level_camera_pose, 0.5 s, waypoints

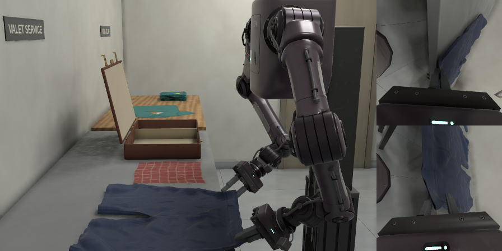R 137 548 1399, -76 53 -38, -57 -82 0, 32. L 141 548 1071, -76 54 37, -58 -81 -1, 3. Base. Camera 571, 0 21 98, 100 0 0
R534637600424553462443418500032 L535637518424554537442419499003 B500500500

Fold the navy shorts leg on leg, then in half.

R541633604424553462443418500032 L535637518424554537442419499000
